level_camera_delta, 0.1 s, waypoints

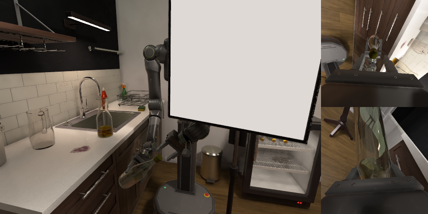R -139 552 750, -37 35 -86, -72 -70 2, 79. L 13 388 686, -65 69 32, -73 -68 0, 55. Camera 1359, 0 24 97, 100 1 0

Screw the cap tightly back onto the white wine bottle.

R500498500500500500490 L500500501499501500500
